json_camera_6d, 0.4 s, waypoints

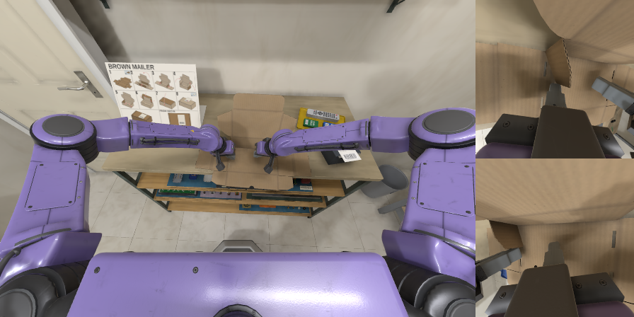R 87 -20 743, -36 16 92, 93 12 34, 0. L -24 -11 742, 38 29 88, 92 -7 -38, 0. Base. Head 0 57. Camera 1499, 0 -54 -84
{"right": {"position": [0.087, -0.020, 0.743], "rotation": [0.060, -0.979, 0.193, 0.933, 0.124, 0.338], "gripper": 0.000}, "left": {"position": [-0.024, -0.011, 0.742], "rotation": [0.048, -0.954, 0.296, 0.924, -0.069, -0.376], "gripper": 0.000}, "base": [0.000, 0.000, 0.000], "head": [0.000, 1.002]}

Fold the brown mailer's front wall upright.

{"right": {"position": [0.092, -0.019, 0.765], "rotation": [0.052, -0.947, 0.318, 0.910, 0.176, 0.375], "gripper": 0.000}, "left": {"position": [-0.025, 0.001, 0.752], "rotation": [0.048, -0.953, 0.301, 0.922, -0.073, -0.379], "gripper": 0.000}, "base": [0.000, 0.000, 0.000], "head": [0.002, 0.999]}
